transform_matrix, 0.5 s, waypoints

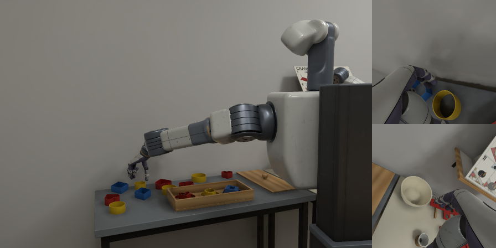R 556 -285 1141, 0 0 -100, 100 0 0, 96, tips 15 -12 123, 21 106 124, 4 106 125, -13 107 122, -28 104 102. L 643 616 859, 0 0 -100, -51 -86 0, 70, tips 15 -3 125, 24 -88 125, 6 -89 125, -10 -40 66, -21 -39 60. Base. Camera -766 445 1281, 99 -5 -11, -6 -100 -3
right matrix: 0.000 1.000 0.000 0.556 1.000 0.000 0.000 -0.285 0.000 0.000 -1.000 1.141; gripper: 0.096; thumb: 0.015 -0.012 0.123; index: 0.021 0.106 0.124; middle: 0.004 0.106 0.125; ring: -0.013 0.107 0.122; little: -0.028 0.104 0.102
left matrix: 0.863 -0.505 0.000 0.643 -0.505 -0.863 -0.003 0.616 0.001 0.002 -1.000 0.859; gripper: 0.070; thumb: 0.015 -0.003 0.125; index: 0.024 -0.088 0.125; middle: 0.006 -0.089 0.125; ring: -0.010 -0.040 0.066; little: -0.021 -0.039 0.060
base: 0.000 0.000 0.000

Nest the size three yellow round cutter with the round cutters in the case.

left matrix: 0.863 -0.505 0.000 0.643 -0.505 -0.863 -0.003 0.615 0.002 0.002 -1.000 0.830; gripper: 0.054; thumb: 0.015 -0.010 0.125; index: 0.024 -0.078 0.125; middle: 0.006 -0.080 0.125; little: -0.022 -0.039 0.059
